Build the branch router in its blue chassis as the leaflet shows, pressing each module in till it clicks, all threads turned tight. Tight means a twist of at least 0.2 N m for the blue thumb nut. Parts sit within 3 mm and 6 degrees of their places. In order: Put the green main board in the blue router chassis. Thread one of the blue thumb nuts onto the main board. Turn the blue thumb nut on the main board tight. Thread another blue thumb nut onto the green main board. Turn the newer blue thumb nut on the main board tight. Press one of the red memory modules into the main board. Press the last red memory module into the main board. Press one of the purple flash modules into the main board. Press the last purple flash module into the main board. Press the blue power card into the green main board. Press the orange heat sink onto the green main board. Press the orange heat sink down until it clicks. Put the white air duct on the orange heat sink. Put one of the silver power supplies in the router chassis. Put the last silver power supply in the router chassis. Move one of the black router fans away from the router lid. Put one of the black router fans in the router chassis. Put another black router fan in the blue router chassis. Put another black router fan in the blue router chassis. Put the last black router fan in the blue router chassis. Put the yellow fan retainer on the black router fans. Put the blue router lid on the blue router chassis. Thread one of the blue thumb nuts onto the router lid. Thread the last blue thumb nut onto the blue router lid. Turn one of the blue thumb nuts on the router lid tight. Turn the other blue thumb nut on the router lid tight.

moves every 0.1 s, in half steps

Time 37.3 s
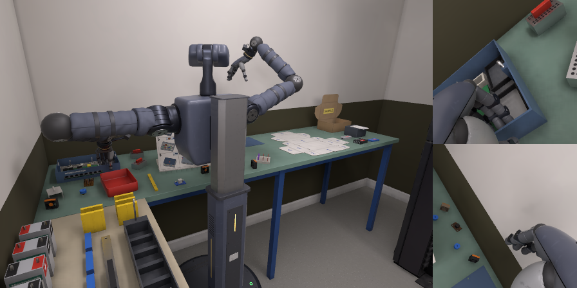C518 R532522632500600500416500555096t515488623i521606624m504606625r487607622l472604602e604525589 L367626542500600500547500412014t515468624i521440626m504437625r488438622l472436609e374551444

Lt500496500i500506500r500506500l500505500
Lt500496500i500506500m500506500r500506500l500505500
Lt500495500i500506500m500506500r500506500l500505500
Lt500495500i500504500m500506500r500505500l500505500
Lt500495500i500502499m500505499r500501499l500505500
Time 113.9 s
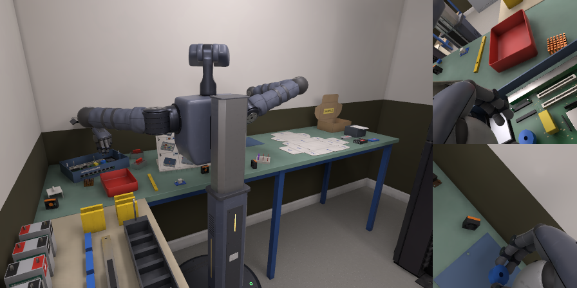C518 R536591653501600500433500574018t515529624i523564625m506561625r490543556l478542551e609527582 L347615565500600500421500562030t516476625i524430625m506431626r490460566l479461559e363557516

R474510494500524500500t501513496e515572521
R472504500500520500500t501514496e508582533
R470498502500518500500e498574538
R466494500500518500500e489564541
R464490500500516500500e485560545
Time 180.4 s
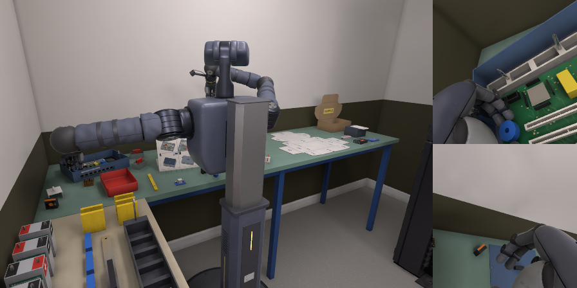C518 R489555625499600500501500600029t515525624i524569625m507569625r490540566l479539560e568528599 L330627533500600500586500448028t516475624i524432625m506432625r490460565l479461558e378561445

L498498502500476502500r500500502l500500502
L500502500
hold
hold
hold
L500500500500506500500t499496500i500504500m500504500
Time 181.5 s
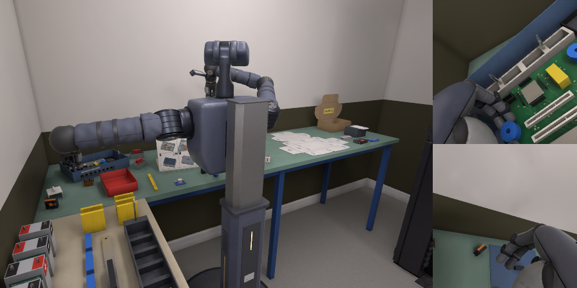C518 R489555625499600500501500600029t515525624i524569625m507569625r490540566l479539560e568528599 L330627533500600500566499425023t515474624i524434626m506437626r491461565l478461560e379560444

L502500500500566500500t501484496i499508497m500506497r500499498l501499498
L500502502500568500500t502474491i498515495m499511494r500499498l501500497
L500500502500568500500t502479493r500500497l501500497
L502500500500568500500t502478492i498512496m499510496r500500497l501500497
L502498502500574500500t502475490i498514495m500512495r500500497
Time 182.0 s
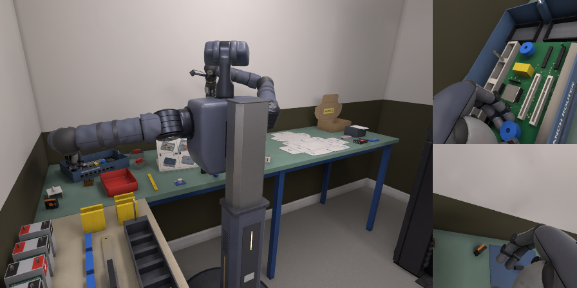C518 R489555625499600500501500600029t515525624i524569625m507569625r490540566l479539560e568528599 L330627533500600499510499400017t515469623i524436625m505437625r491461562l479461556e378563447

L502498502500586500500r500500497l500500498
L502500502502588500500r500500497l500500498
L502498502502558500500l500500498
L502498502500522500500
Lr499499498l500499498
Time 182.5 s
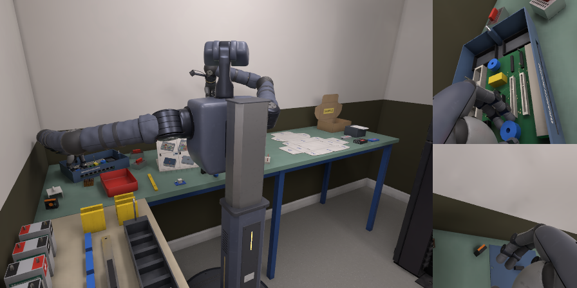C518 R489555625499600500501500600029t515525624i524569625m507569625r490540566l479539560e568528599 L329627533500600501461501408017t515469623i524436625m506438625r491461558l479460553e376568462

hold
Lt502481494i498510497m500509497r500499499
L504498500498494500500t501493498i499504499m500503499r500500501l500501501
L504498500500486500500t500501500i500499500m500499500
L502500500500472500500t500502500i500498500m500498500r500501501
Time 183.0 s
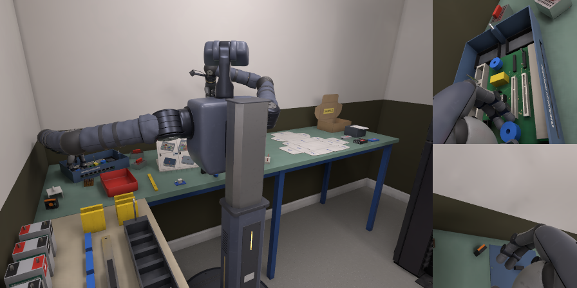C518 R489555625499600500501500600029t515525624i524569625m507569625r490540566l479539560e568528599 L330627533501600500468501405020t514472624i524436625m506437625r490460558l478461553e376568460

L502500500500456502500t501502500i500496500m500496500e503478450
L502500500498440502500
L500498498500428500500i500499500
L500500498500424500500
L500500500500428500500
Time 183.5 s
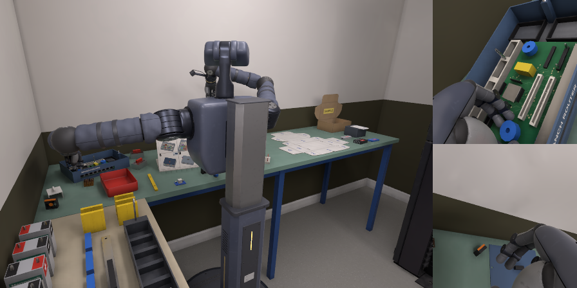C518 R489555625499600500501500600029t515525624i524569625m507569625r490540566l479539560e568528599 L330628533500600499527499404025t515473624i524433625m506433625r490461558l478461553e378562447

L502498502500432500500t500501500i500499500m500499500r500500502l501500502
L502500500500434500500r500499505
L500500500502432500500l500499504
L498500500502428500500m501499500r500500503l500500503
L498500500500426500500r500500502l500500503
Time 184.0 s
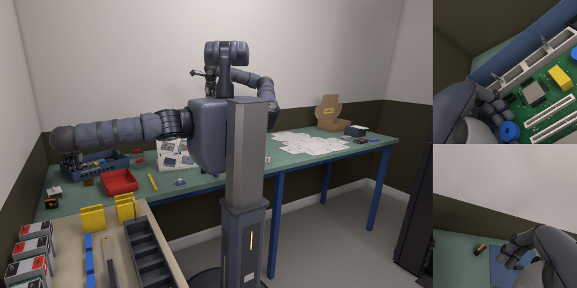C518 R489555625499600500501500600029t515525624i524569625m507569625r490540566l479539560e568528599 L330628533501600500578500438027t515474624i524432625m506432625r491460563l479460557e379561444

L498498502500446502500r500500502
L498498502500474502500l500500502
Lr500500502
hold
Lt500501500
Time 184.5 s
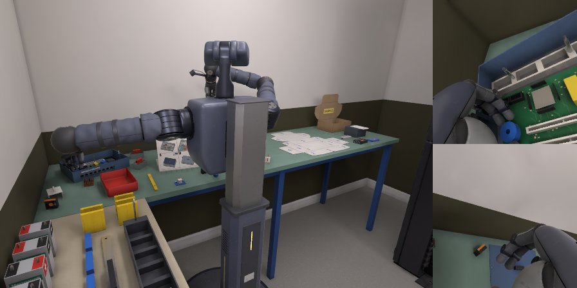C518 R489555625499600500501500600029t515525624i524569625m507569625r490540566l479539560e568528599 L330627533500600500588500453027t515474624i524432625m507432625r491460566l478461560e378562447

L500500500500504500500t500497500i500504500m500505500
L500500500500510500500
L500500498500524500500i500504500m500505500
L500498498500538500500t500502500i500504500m500505500
L502500498500550498500i500504500m499500500
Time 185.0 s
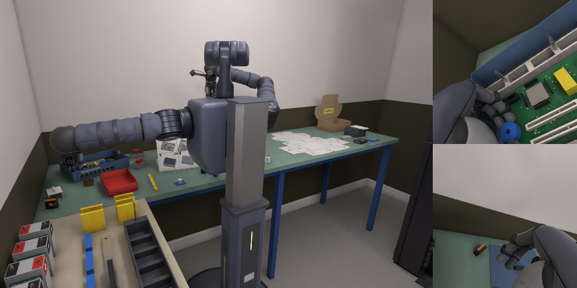C518 R489555625499600500501500600029t515525624i524569625m507569625r490540566l479539560e568528599 L330627533500600500576500435022t516474624i524437625m507437626r491460566l478461560e378561445

L502500500500560498500i500505500
L502500500500564500500t500494499i499503499m500504498
L500500500500566500500t501483496i498508497m500510496r499499499l500500498
L500502500500568500500t502474492i497513495m500515494r500500497l501500497
L500500500500568500500t502475491i498514495r500500497
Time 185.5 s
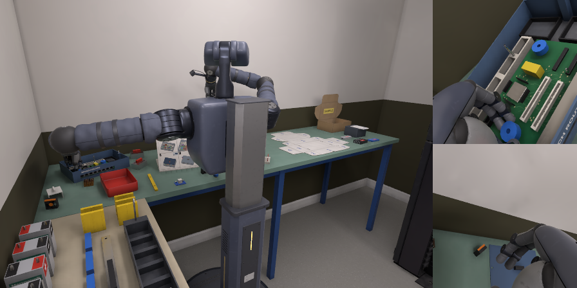C518 R489555625499600500501500600029t515525624i524569625m507569625r490540566l479539560e568528599 L329627533500600500527500404018t516471624i524437625m506438625r490460563l479461557e378561445

L502500500500570500500t501478493i498512496m500511496r500500497l501499497e492514538
L502498500500580500500r500500497
L502500500500592500500t501483495i498510497m499509497l500500498
L502500500500572500500m499509496r500500497l500500498
L502500500500536500500l500500498
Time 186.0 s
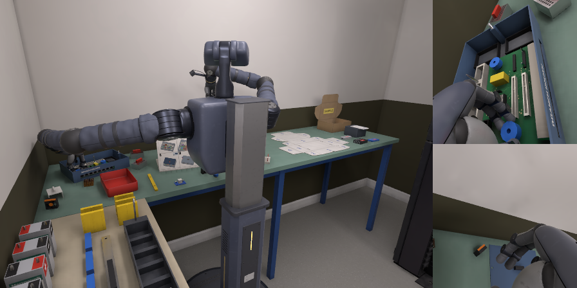C518 R489555625499600500501500600029t515525624i524569625m507569625r490540566l479539560e568528599 L329627533500600500462500407018t516471624i524437625m506439625r491461559l479460554e376567461

L502500500500510500500t501480493i498511496m500509496r500499497l500499498
Lt500481494l500499498
Lt501479493
L502500498500496500500t500490497i500505498m500505498
L502498498500488500500t500501500i501500500m499500500r500501501l500501501
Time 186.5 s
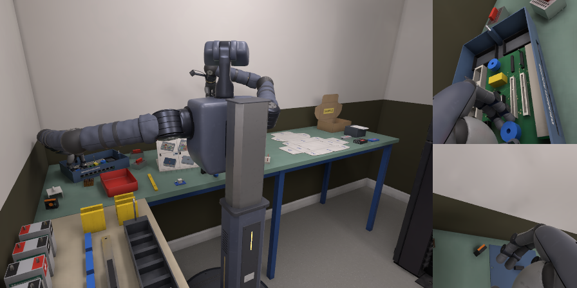C518 R489555625499600500501500600029t515525624i524569625m507569625r490540566l479539560e568528599 L330627533500600500463500407019t516472624i524437625m506439625r491460557l478459552e376568462

L502500498500476500500t500502500i500498500m500498500
L502500498500462500500t500502500i500497500m500497500
L500500498500448500500t501503500i499496500m500497500
L500500500500434500500i500497500
L500500500500424502500t501500500m500499500
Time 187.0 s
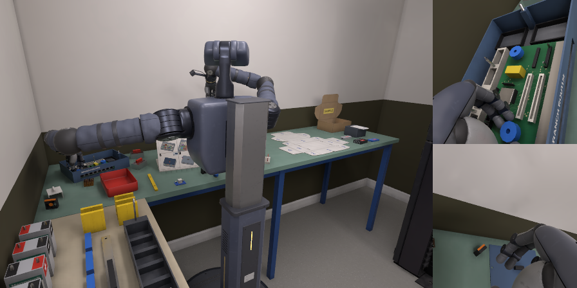C518 R489555625499600500501500600029t515525624i524569625m507569625r490540566l479539560e568528599 L330628533500600499507499400027t516476624i524433625m505435625r491461558l478460553e377564451

L500500498500426500500t500499500i500499500m500498500r500500501l500500501
L502498500500430500500t499499500i500499500m501497500r500500504l500500502
L502498502500432500500r500500503
L502500502502432500500r499499505
L498498500500430500500l500500502
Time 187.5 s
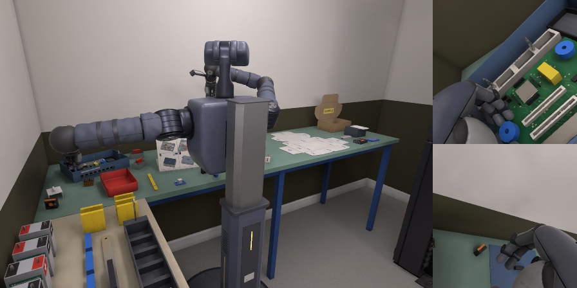C518 R489555625499600500501500600029t515525624i524569625m507569625r490540566l479539560e568528599 L330628533500600500566500425028t515475624i524432625m506432625r490460563l478460555e379560444

L498500500500428500500r500499503
L498498502502436502500r500500502
L498498500500462502500r500500502l500500502
hold
L500500500500498500500
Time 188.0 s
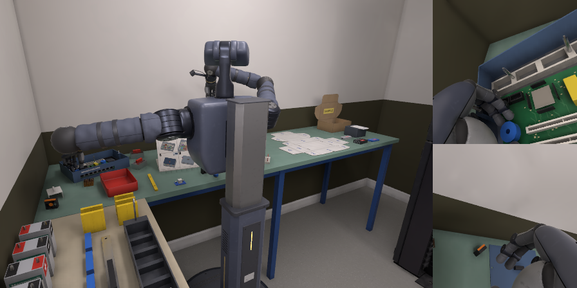C518 R489555625499600500501500600029t515525624i524569625m507569625r490540566l479539560e568528599 L330627533500600500588500453028t515475624i524432625m506432625r490460566l478460558e378562446

Ll501500501
hold
L500500500500502500500t500497500i500504500m500505500l501501501
L500500500500508500500
L500500498500518500500t500497500i500504500m500505500l500501501
L500498498500532500500t499500500i500504500
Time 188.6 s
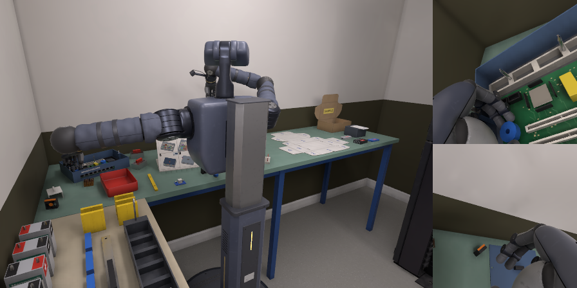C518 R489555625499600500501500600029t515525624i524569625m507569625r490540566l479539560e568528599 L330627533500600500583500445022t516473624i524435625m506436626r490460566l479461559e378562446

L500500500500544498500i500501500
L502500500500556498500t500490497i499505498m500506497r500500498l500500499
L502500500500564500500t502479493i498510496m499511495r500500497l501500497
L502500500500566500500t503474491i498514496m499514494r500500497
L500500502500566500500t502478493i498513496r500500497l501499497
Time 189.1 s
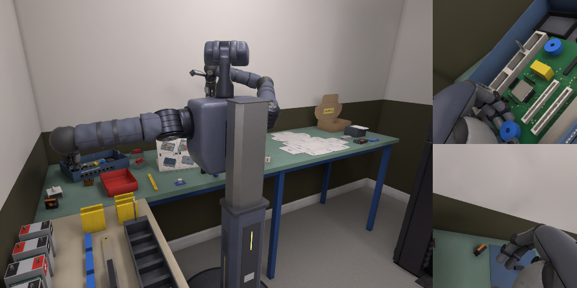C518 R489555625499600500501500600029t515525624i524569625m507569625r490540566l479539560e568528599 L330628533500600500543500410017t516469623i524436625m506437625r490461563l479461557e379561444

L500498500500568500500t501485496i499509498m500509497r500500497
L502498500500570500500t501483494i499509497m500509496r500500497l500500498
L502500500500576500500t501484495i499509497r500500497l500500498
L502500500500588500500m500509496l500500498e489526571
L502498502500584500500t500484495r500499498l500499498
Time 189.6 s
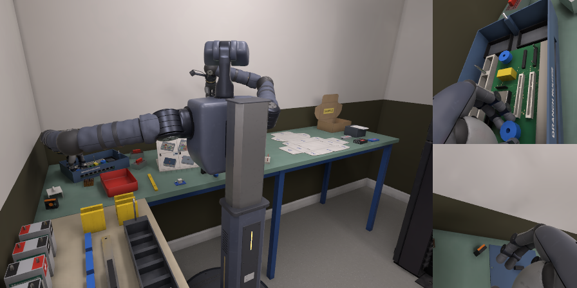C518 R489555625499600500501500600029t515525624i524569625m507569625r490540566l479539560e568528599 L330628533500600500474500403018t516470623i524437625m506438625r490461559l479460554e377566455

L502498502500550500500t501483495r500499498l500499498
L502498500500518500500t501480493i498510497m500510496
Lt501478493r500499499l500499498
Lt501482494i498508497m500508496
L502498500500496500500t501488497i499505499m500506498
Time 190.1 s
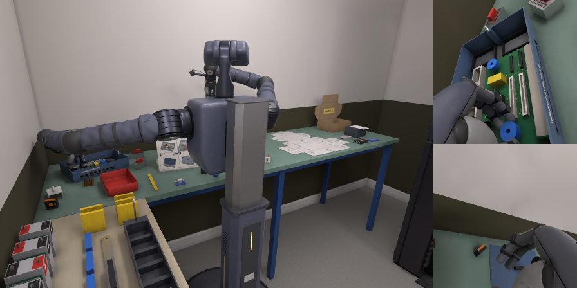C518 R489555625499600500501500600029t515525624i524569625m507569625r490540566l479539560e568528599 L330628533500600500461500408018t515470624i524437625m506438625r490459557l478459551e376568462

L502498500500492500500t500497499i500501499m500502499l500500501
L502498500500482500500t500501500i500499500m500499500r500501500l500501501
L502500500500468500500t501502500i500498500m500498500
L500500498500454500500t501502500i500497500m500497500
L500500498500438502500t501502500
